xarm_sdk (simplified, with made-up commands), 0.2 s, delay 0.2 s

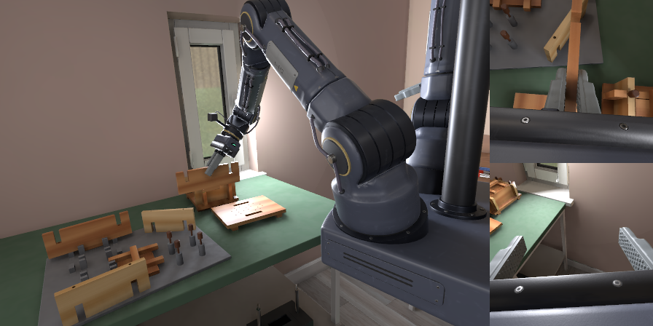R 233 -409 344, 91 21 -36, 25 -96 8, 110. L 552 208 165, 16 64 -75, 97 -25 -1, 11. Base. Camera -144 626 376, 75 -61 -24, -64 -76 -8
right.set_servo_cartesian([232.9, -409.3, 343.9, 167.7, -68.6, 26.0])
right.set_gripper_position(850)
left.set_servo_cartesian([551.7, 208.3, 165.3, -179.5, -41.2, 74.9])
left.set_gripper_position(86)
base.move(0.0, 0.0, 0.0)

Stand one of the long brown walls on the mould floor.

right.set_servo_cartesian([232.8, -409.7, 343.8, 167.6, -68.6, 26.2])
left.set_servo_cartesian([541.4, 115.7, 135.7, -179.6, -40.7, 74.4])
left.set_gripper_position(0)
base.move(-0.1, 0.1, 0.0)
